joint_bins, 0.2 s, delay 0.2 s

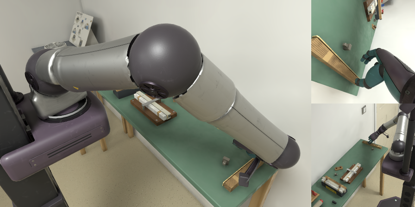R joints 75 74 34 74 21 53 -172, 498 -346 69, 61 -7 -79, 12 99 1, 55, tips 15 12 125, 24 82 125, 6 82 125, -10 41 66, -22 39 59. Torso joints 832. Base. Camera -29 -531 594, 50 66 -56, 77 -63 -5

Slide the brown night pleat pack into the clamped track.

129 128 130 128 126 128 129 145 128 128 128 128 128 128 128 128 128 128 128 128 128 128 128 128 128 128 128
